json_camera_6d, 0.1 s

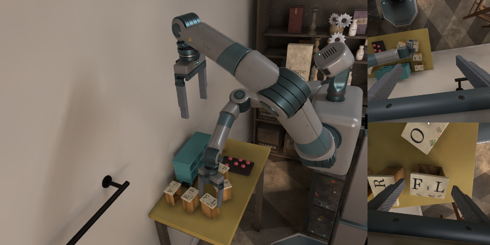R 132 387 1406, 1 90 45, 69 32 -65, 112. L 37 -61 943, 11 84 53, -48 52 -71, 128. Base. Camera 1199, -11 -84 -53
{"right": {"position": [0.132, 0.387, 1.406], "rotation": [0.722, -0.311, 0.618, 0.692, 0.318, -0.648], "gripper": 0.112}, "left": {"position": [0.037, -0.061, 0.943], "rotation": [0.869, 0.177, -0.461, -0.481, 0.517, -0.708], "gripper": 0.128}, "base": [0.000, 0.000, 0.000]}

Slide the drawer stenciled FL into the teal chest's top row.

{"right": {"position": [0.132, 0.389, 1.407], "rotation": [0.721, -0.306, 0.621, 0.693, 0.320, -0.646], "gripper": 0.072}, "left": {"position": [0.038, -0.061, 0.943], "rotation": [0.869, 0.178, -0.461, -0.481, 0.517, -0.708], "gripper": 0.128}, "base": [0.000, 0.000, 0.000]}
